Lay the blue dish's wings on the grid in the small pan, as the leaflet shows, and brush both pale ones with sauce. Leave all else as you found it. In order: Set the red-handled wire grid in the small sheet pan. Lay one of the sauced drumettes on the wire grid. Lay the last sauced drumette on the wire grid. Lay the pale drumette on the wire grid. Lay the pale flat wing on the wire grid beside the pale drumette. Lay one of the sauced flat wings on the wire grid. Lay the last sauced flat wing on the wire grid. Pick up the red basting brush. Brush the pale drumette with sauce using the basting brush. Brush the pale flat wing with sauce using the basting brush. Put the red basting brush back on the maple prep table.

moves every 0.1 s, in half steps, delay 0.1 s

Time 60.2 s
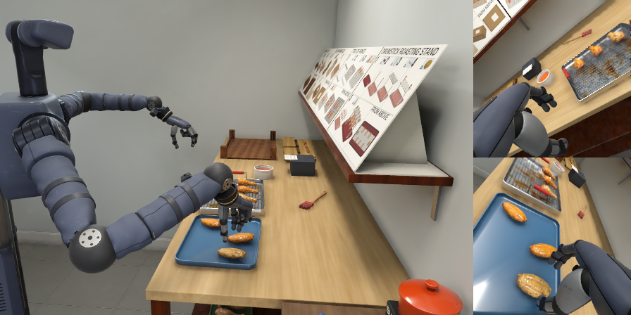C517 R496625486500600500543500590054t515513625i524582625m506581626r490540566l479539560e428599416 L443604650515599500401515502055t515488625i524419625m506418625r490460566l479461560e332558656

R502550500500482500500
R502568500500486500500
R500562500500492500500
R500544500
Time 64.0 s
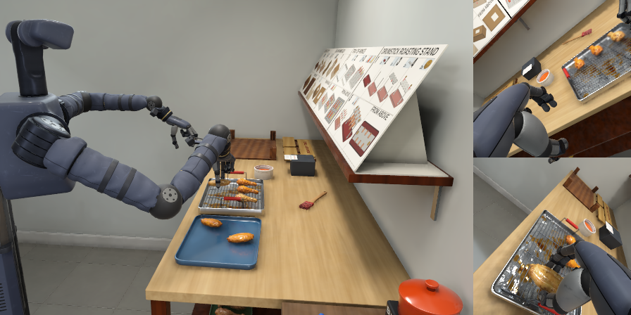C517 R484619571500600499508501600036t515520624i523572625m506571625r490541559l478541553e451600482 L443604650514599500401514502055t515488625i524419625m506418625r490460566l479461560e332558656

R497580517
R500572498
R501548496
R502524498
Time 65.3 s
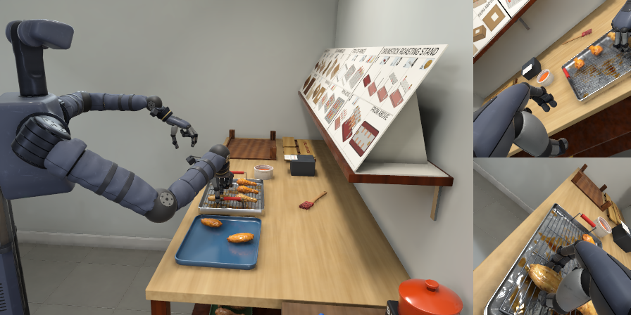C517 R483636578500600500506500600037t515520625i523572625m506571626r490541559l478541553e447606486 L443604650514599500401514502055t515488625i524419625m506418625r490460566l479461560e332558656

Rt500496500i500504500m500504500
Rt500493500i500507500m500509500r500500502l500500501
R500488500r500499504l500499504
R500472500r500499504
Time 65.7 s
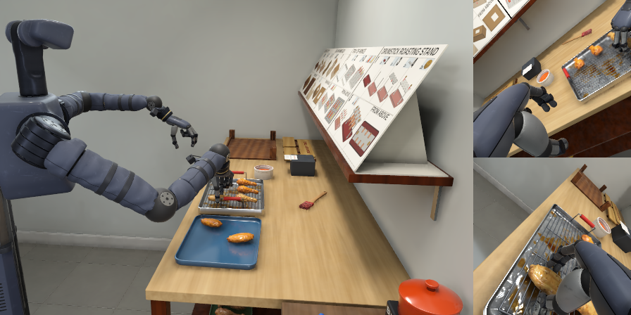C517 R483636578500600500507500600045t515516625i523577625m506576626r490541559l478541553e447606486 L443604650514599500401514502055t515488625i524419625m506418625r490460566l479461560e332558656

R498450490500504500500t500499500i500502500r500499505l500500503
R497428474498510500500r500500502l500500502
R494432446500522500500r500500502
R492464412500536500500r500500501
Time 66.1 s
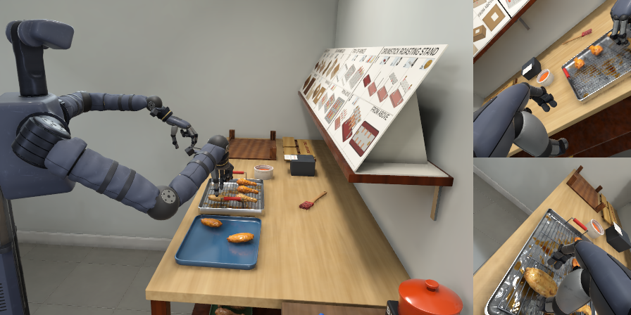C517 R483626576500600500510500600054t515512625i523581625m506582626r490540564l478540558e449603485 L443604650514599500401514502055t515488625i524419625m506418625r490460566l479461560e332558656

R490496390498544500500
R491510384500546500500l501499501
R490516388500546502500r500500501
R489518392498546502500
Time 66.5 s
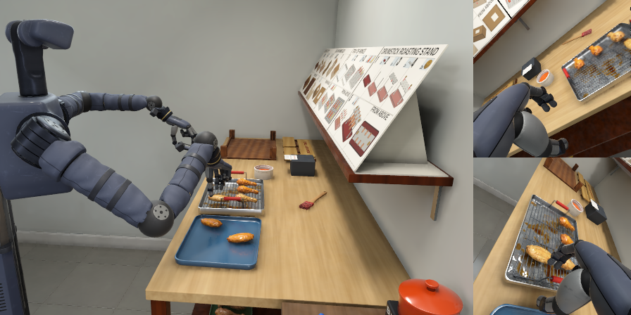C517 R481622555501600501538499592054t515512625i524581625m506582626r490540565l478540559e447609466 L443604650514599500401514502055t515488625i524419625m506418625r490460566l479461560e332558656

R490514410498538500500
R494512434498526500500
R497508460498516502500
R499504484
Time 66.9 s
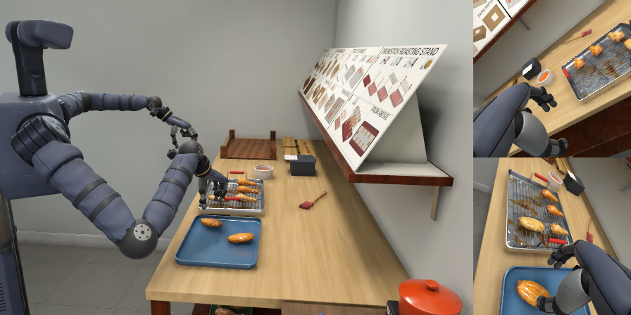C517 R479624536501600501562499579054t515512625i523581625m506582626r491540566l479539559e440612449 L443604650514599500401514502055t515488625i524419625m506418625r490460566l479461560e332558656

hold
hold
R500512500500492500500
R500528498500482500500
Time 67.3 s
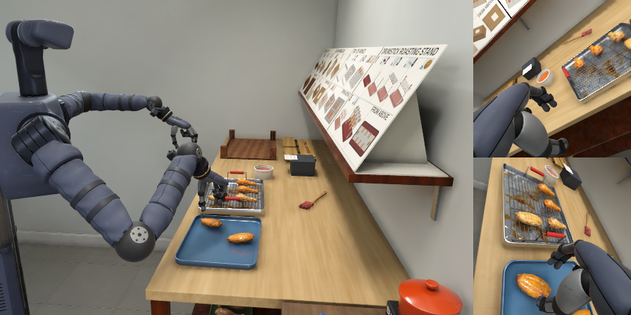C517 R479625534500600500564500577054t515512625i523581625m506582626r491540566l479539559e439613448 L443604650514599500401514502055t515488625i524419625m506418625r490460566l479461560e332558656

R499552496500482500500
R500566498500486500500
R500562498500492500500
R500544500
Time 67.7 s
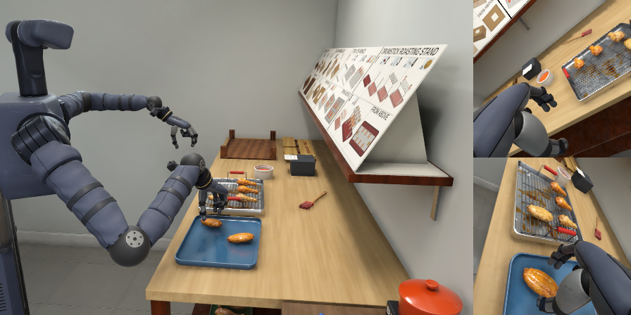C517 R479635534500600500555500583054t515512625i523581625m506582626r491540566l479539559e436614445 L443604650514599500401514502055t515488625i524419625m506418625r490460566l479461560e332558656

R500522500
hold
hold
hold
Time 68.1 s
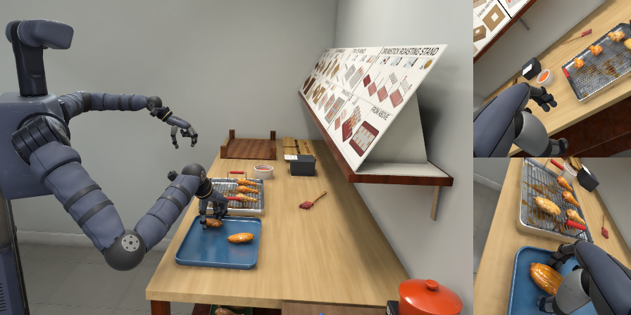C517 R479641534500600500554500584054t515512625i523581625m506582626r491540566l479539559e434616444 L443604650514599500401514502055t515488625i524419625m506418625r490460566l479461560e332558656

Rt500505500i500495500m500494499
hold
Rt500505500i500495500m500494500
Rt500504500i500495500m500495500
Rt500504500i500495500m500495500
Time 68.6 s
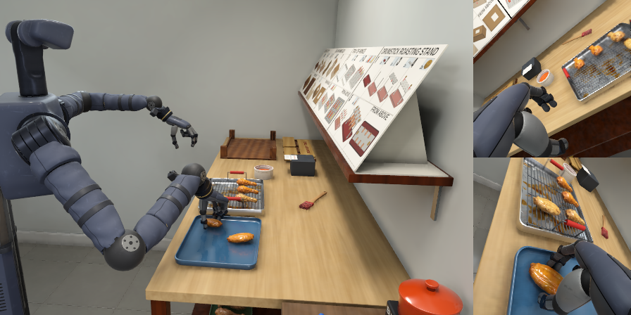C517 R479641534500600500554500584044t515517625i523576625m506576625r491540566l479539559e434616444 L443604650514599500401514502055t515488625i524419625m506418625r490460566l479461560e332558656

Rt500504500i500495500m500495500
Rt500504500i500495500m500495500
Rt500503500i500499500m500499500
Rt501507499i500498500m500498499r500500498l500500498
Rr500500497
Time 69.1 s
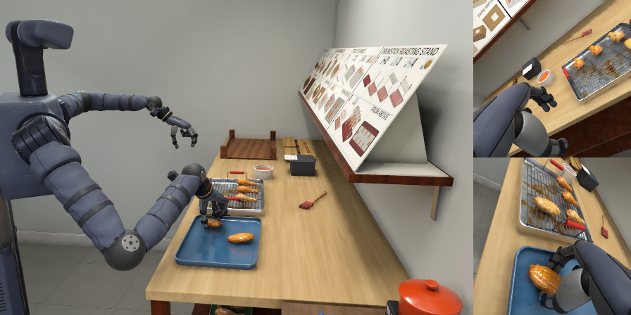C517 R479641534500600500554500584038t515519625i524572626m506572626r491540566l479539559e434616444 L443604650514599500401514502055t515488625i524419625m506418625r490460566l479461560e332558656

R500488500t501509498i500496499m500496499l500500497
R500466500i499495499r500500497
R502438510500498500500t500507499m500495499r500500497l501501498
R503414526500494500500l501501498
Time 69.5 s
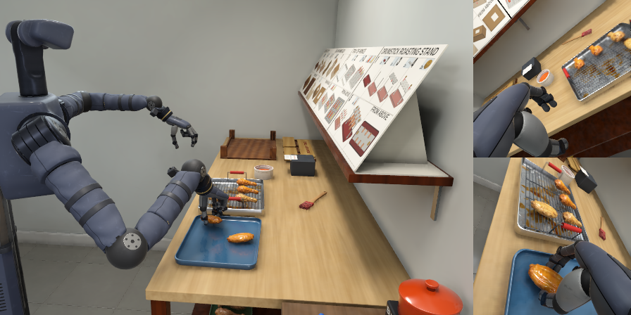C517 R479636534500600500554500584036t515521624i524572626m507572625r491540562l479539556e435615444 L443604650514599500401514502055t515488625i524419625m506418625r490460566l479461560e332558656

R504414556500488500500r499500497l500501498
R506440590500480500500
R508468614500474500500
R510482622500474500500r500501499l500501499
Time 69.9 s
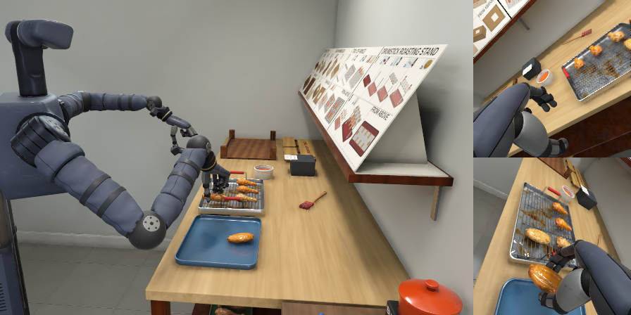C517 R480621548500600500544500590036t515520624i523571625m507571625r490540560l479540554e445610457 L443604650514599500401514502055t515488625i524419625m506418625r490460566l479461560e332558656

R510488622500474500500
R510488622502474498500
R508488623502472498500r500501499
R508490623502472500500
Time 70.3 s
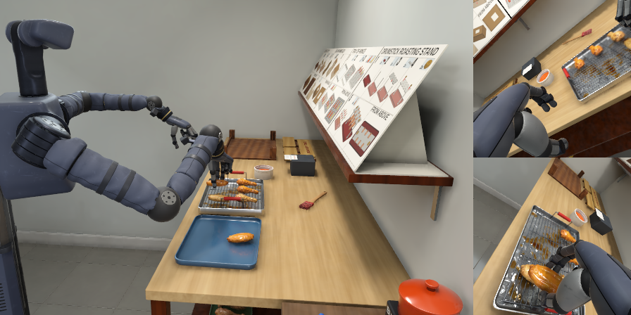C517 R482618574500600500526500597036t515520624i523571625m507571625r490541559l478541553e450603481 L443604650514599500401514502055t515488625i524419625m506418625r490460566l479461560e332558656

R509504616502474500500
R508528602502478498500
R505554572502484498500e485468564
R504576534e495488519
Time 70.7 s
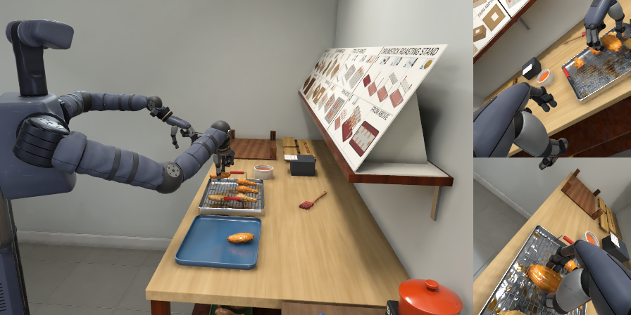C517 R484621598500600499508501600036t515520624i523571625m507571625r490541558l478541553e449592504 L443604650514599500401514502055t515488625i524419625m506418625r490460566l479461560e332558656

R505578505e499508494
R503564495e500514488
R501538496e501508492 Le502492500
R500516498e501504496
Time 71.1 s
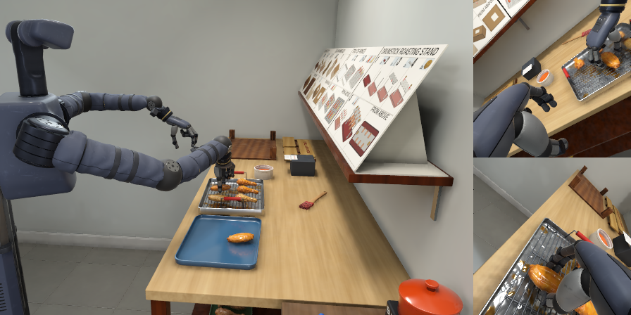C517 R484635600500600500506500600036t515520624i523571625m507571625r490541558l478541553e448591506 L443604650514599500401514502055t515488625i524419625m506418625r490460566l479461560e332558656

Re502502498
hold
hold
hold
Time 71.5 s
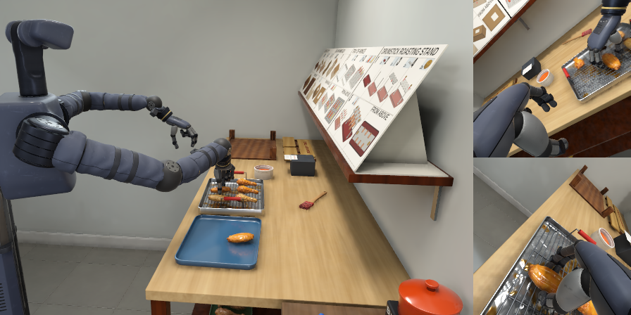C517 R484636600500600500506500600036t515520624i523571625m507571625r490541558l478541553e448591506 L443604650514599500401514502055t515488625i524419625m506418625r490460566l479461560e332557656

Rt501506499i500497499m500497499
R500498500t500502500i500499500m500499500
Rt500499500i500501500m500501500
R500496500t500498500i500502500m500502500
R500496500t500497500i500504500m500504500
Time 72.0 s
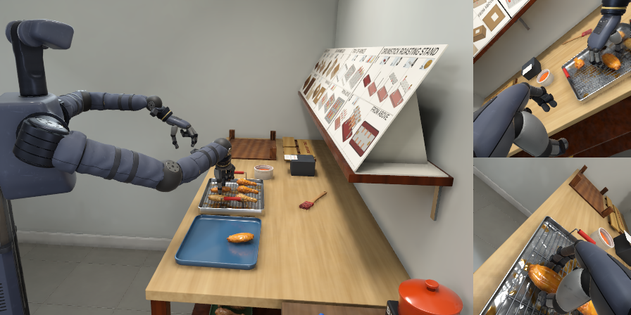C517 R484636600500600500506500600038t515519625i524572626m507571626r490541558l478541553e448591506 L443604650514599500401514502055t515488625i524419625m506418625r490460566l479461560e332557656

R500492500t500496500i500505500m500504500
R500476498t500493500i500508500m500508500r500499503l500499502
R501456494t500495500r500498503l500498503
R507434470t500497500r500499506l500499502
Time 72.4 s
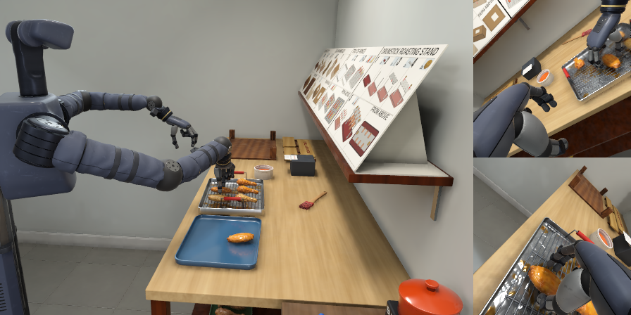C517 R484634600500600500506500600047t515515625i524577625m507577626r490541559l478541553e449590506 L443604650514599500401514502055t515488625i524419625m506418625r490460566l479461560e332557656

R512422443l500500502
R518446409500498500500l500500502
R524480386t500501500r500500502
R526504373498498502500l500500502e519520389
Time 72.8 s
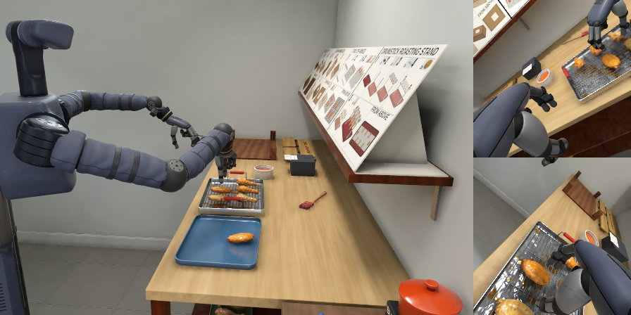C517 R486620589501600501506499600054t515512625i524581625m507581626r490540564l478540557e454589495 L443604650514599500401514502055t515488625i524419625m506418625r490460566l479461560e332557656

R526508371
R526510371498496502500r500500501l501500501
R526510373l501499501
R526510373
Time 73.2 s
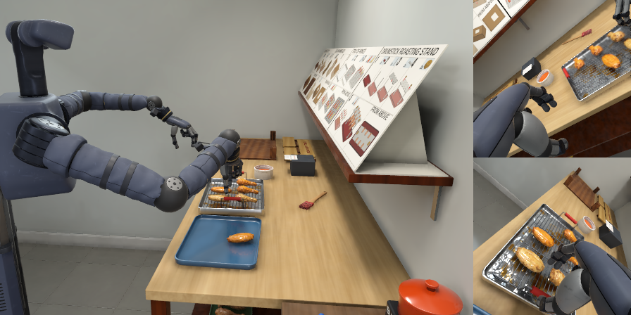C517 R492621562500600500505500600054t515512625i524581625m507581626r490540566l478540558e456593471 L443604650514599500401514502055t515488625i524419625m506418625r490460566l479461560e332557656

R526510373500498500500
R526510373500496500500
R524510376
R523510378498498502500
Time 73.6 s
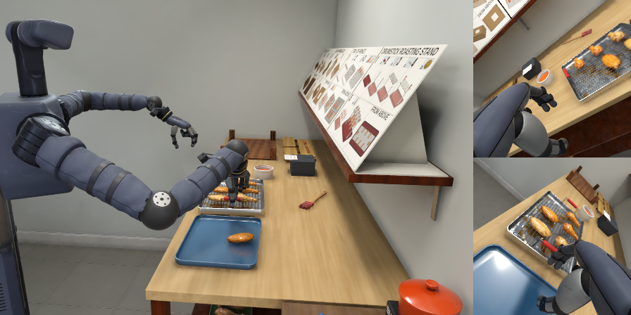C517 R497623535501600501503499600054t515512625i524581625m507581626r490540566l479539559e453594451 L443604650514599500401514502055t515488625i524419625m506418625r490460566l479461560e332557656

R524508386498498502500
R521506411e482484446
R511504439500498500500
R505502471
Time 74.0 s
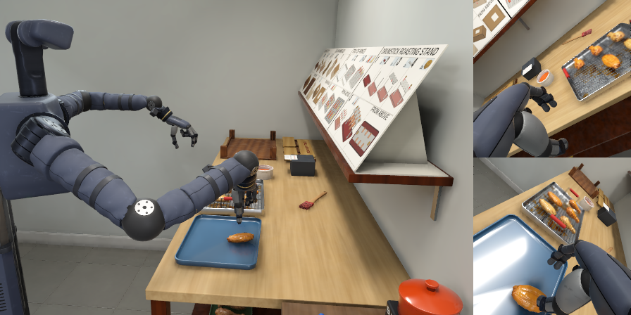C517 R502625512500600500501500600054t515512625i524581625m507581626r490540566l479539559e448592436 L443604650514599500401514502055t515488625i524419625m506418625r490460566l479461560e332557656

R503500491
R500500500
hold
R500502500
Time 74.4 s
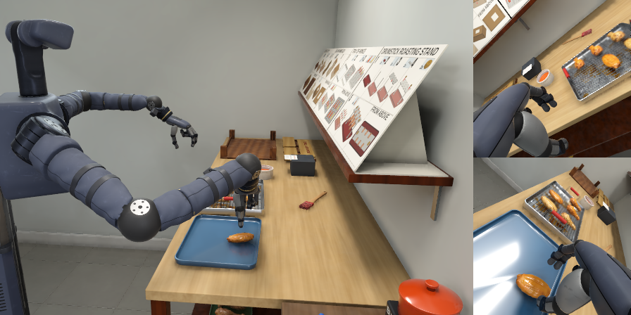C517 R503625508500600500501500600054t515512625i524581625m507581626r490540566l479539559e447591434 L443604650514599500401514502055t515488625i524419625m506418625r490460566l479461560e332557656

R500510500500490500500
R500524502500482500500
R500548502500480500500
R502568502500484500500
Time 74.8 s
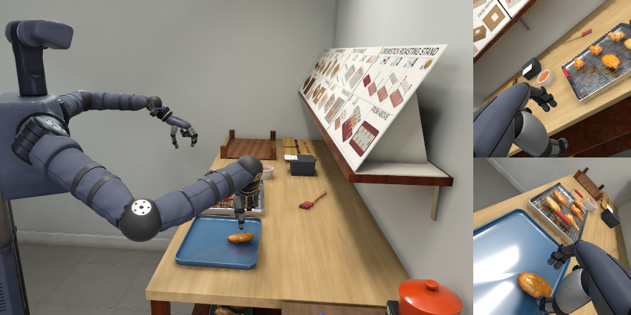C517 R503627508500600500494500600054t515512625i524581625m507581626r490540566l479539559e448592435 L443604650514599500401514502055t515488625i524419625m506418625r490460566l479461560e332557656

R500564500500490500500
R500544500
R500522498
R500508500
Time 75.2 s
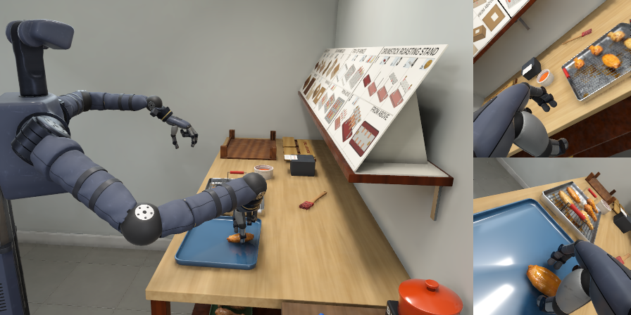C517 R503640508500600500486500599054t515512625i524581625m507581626r490540566l479539559e447596438 L443604650514599500401514502055t515488625i524419625m506418625r490460566l479461560e332557656

R500500500
hold
Rt500504500i500496500m500495500
Rt500505500i500495500
Ri500495500m500494500
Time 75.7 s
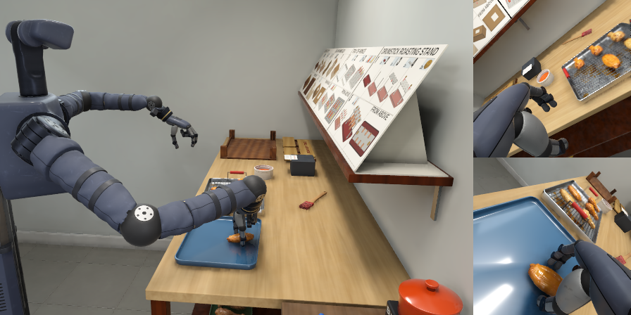C517 R503641508500600500486500599053t515513625i524581625m507580626r490540566l479539559e447597438 L443604650514599500401514502055t515488625i524419625m506418625r490460566l479461560e332557656

Rt500504500i500495500m500494500
Rt500504500i500495500m500494500
Rt500504500i500495500m500494500
Rt500500499i500495500m500497500
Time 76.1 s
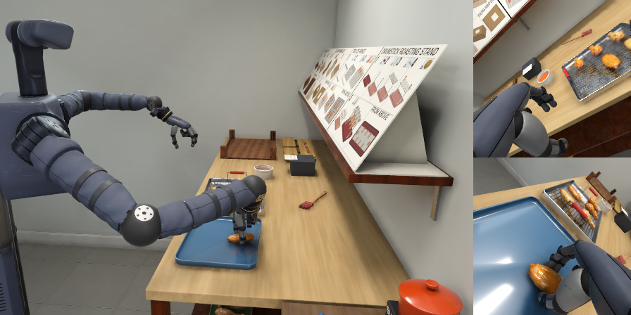C517 R503641508500600500486500599040t515518625i524574625m507573626r490540566l479539559e447597438 L443604650514599500401514502055t515488625i524419625m506418625r490460566l479461560e332557656

Rt500501500i500499500
Rt501506499i500498500m500497499r500500499
Rt501509499r500500497l500500497
R500496500t501510499i500497500m500496499l501500497
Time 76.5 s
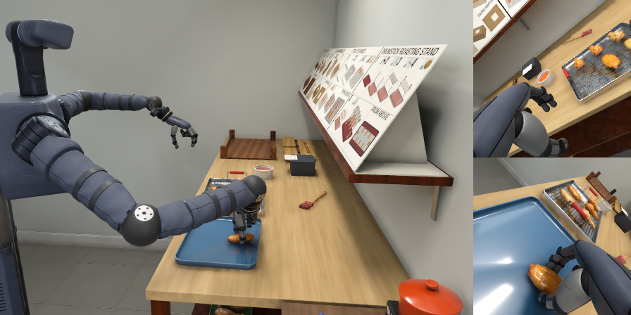C517 R503641508500600500486500599038t515518625i524572626m507571626r490540566l479539559e447597438 L443604650514599500401514502055t515488625i524419625m506418625r490460566l479461560e332557656

R500480500i500496499r500500497
R500458502t500507499m499495498r500500497l501501498
R503430508500506500500r500500497l500500498
R509412517500514500500
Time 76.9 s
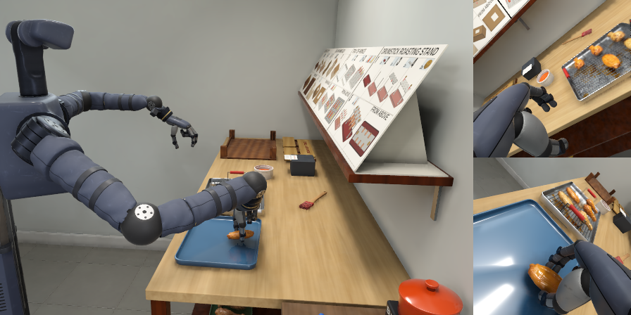C517 R503636509500600500486500599036t515520624i524572626m507571626r490540563l479539556e447595438 L443604650514599500401514502055t515488625i524419625m506418625r490460566l479461560e332557656

R525420538500530500500m500496499r500501498l500501498
R537444560500546500500
R544468573500554500500
R546480573500556500500t500507499r499501499
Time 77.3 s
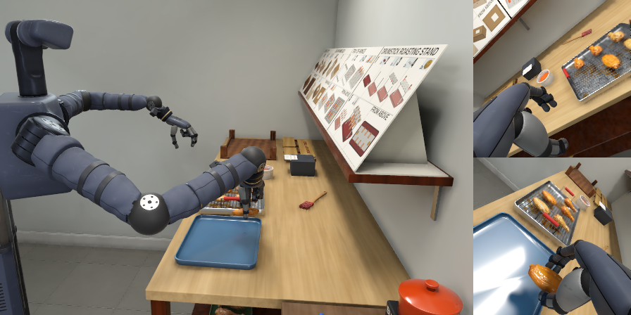C517 R508621516500600500507500600035t515520624i524571625m506570625r490540560l479540554e451591442 L443604650514599500401514502055t515488625i524419625m506418625r490460566l479461560e332557656

R543486570500554500500
R540486564500550498500
R530490552500540498500
R520494535500528498500e509490527
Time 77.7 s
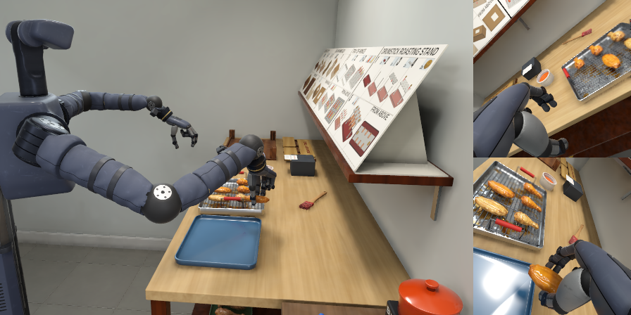C517 R517617531499600500544500590035t515520624i524571625m506570625r490541559l479541553e456589453 L443604650514599500401514502055t515488625i524419625m506418625r490460566l479461560e332557656

R511498516500514500500
hold
hold
R500500498500500498500
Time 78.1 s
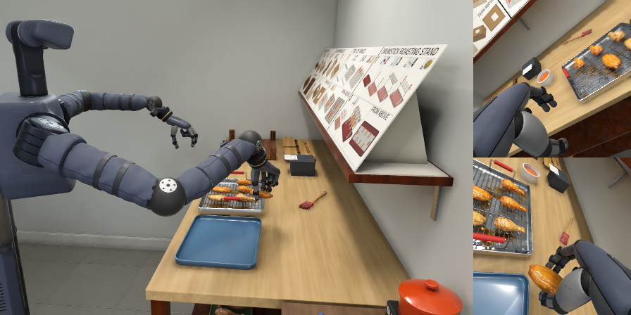C517 R520616536499600500556500583035t515521624i524571625m506570625r490541559l479541553e457588457 L443604650514599500401514502055t515488625i524419625m506418625r490460566l479461560e332557656

hold
hold
B500500501
B500500508
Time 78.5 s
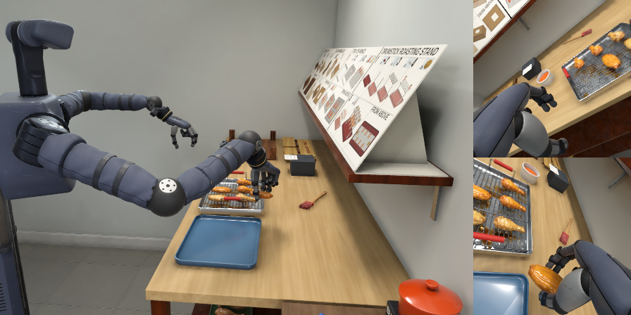C517 R520616536500600500556500583035t515521624i524571625m506570625r490541559l479541553e457588457 L443604650514599500401514502055t515488625i524419625m506418625r490460566l479461560e332557656

B500500521
R496500503 L498500502 B500500536
L495500505 B500500550
R497498507 B500500561
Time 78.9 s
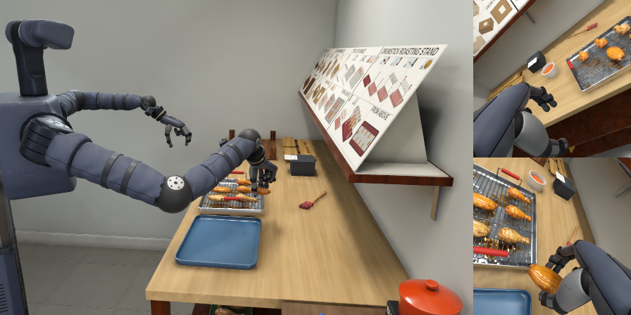C517 R518617548500600500549500587035t515521624i524571625m506570625r490541559l479541553e460588463 L433604657514599501401514495055t515488625i524419625m506418625r490460566l479461560e325557655

B500500569
L498500500 B500500573
B500500574
B500500571
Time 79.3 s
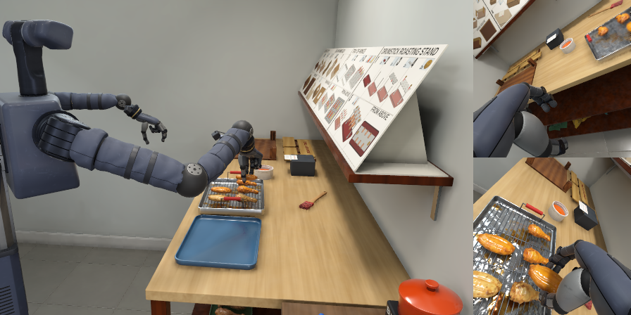C517 R507616584500600500531500595035t515521624i524571625m506570625r490541559l479541553e468588488 L401604673514599504404514475055t515488625i524419625m506418625r490460566l479461560e297557649

B500500566
B500500558
B500500547
L502498498 B500500533
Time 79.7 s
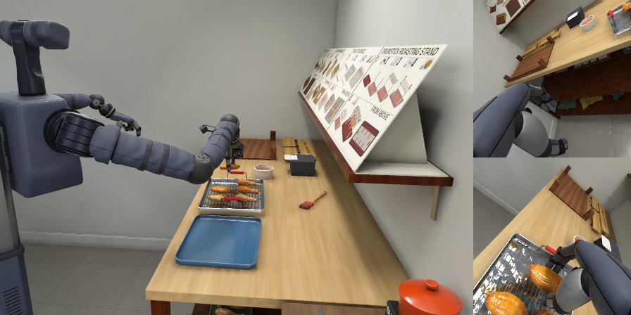C517 R491616614500600500512500599035t515521624i524571625m506570625r490541559l479541553e471588513 L371604681513599506411515457055t515488625i524419625m506418625r490460566l479461560e272557637

R503500495 L504498497 B500500518
L506498497
R503500495
R502500498
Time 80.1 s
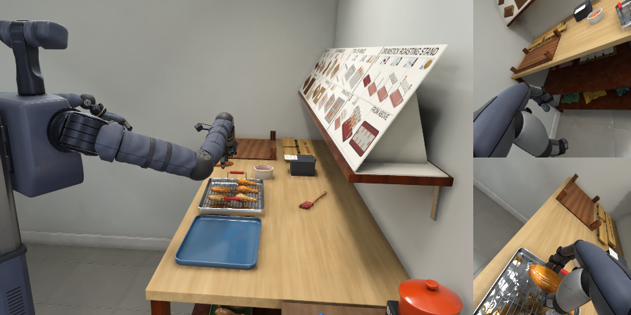C517 R487616620500600500508500600035t515521624i524571625m506570625r490541559l479541553e471588521 L363604682513599507413515453055t515488625i524419625m506418625r490460566l479461560e264557633

L500500500
hold
hold
hold
